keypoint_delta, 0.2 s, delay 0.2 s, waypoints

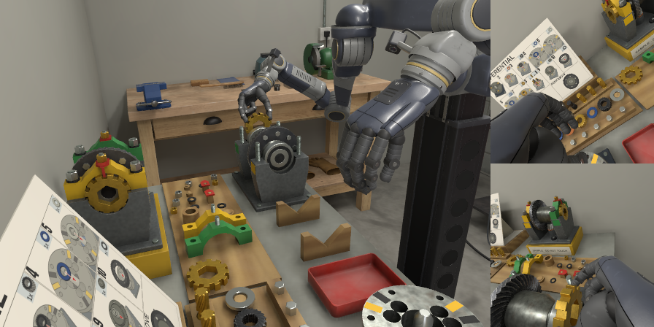R 19 324 1119, 20 65 -73, -96 -2 -28, 40, tips 15 8 125, 15 83 126, 6 45 63, -10 43 56, -22 42 51. L 166 236 494, 0 100 0, 96 0 29, 34, tips 15 -22 124, 21 -71 125, 4 -71 125, -13 -72 122, -28 -74 109. Base. Camera 505, -2 39 92, 100 5 0

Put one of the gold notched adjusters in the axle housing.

R500519495488501499518501506t504534494i503467492m500500500r500500500l501500500 L501500499495501499503501501t500500500i500500500m500500500r500500500l500500500 B500500500
